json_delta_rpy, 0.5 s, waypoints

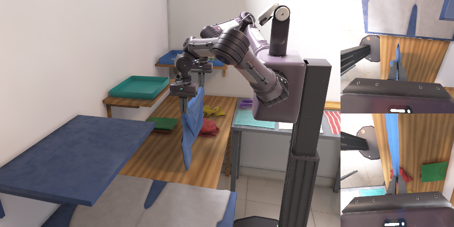R 418 -198 1145, -1 0 -100, 100 -1 -1, 5. L 422 195 1146, 0 0 -100, 100 -1 0, 3. Base. Camera 138 1322 1624, 27 -88 -39, -96 -28 -3

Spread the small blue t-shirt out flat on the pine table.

{"right": {"position": {"x": -0.3, "y": -0.1, "z": 0.8}, "rotation": {"roll": 0.0, "pitch": -0.1, "yaw": 0.0}, "grip": 0.06}, "left": {"position": {"x": -0.1, "y": 0.2, "z": 0.4}, "rotation": {"roll": 0.0, "pitch": 0.1, "yaw": 0.0}, "grip": 0.00}}
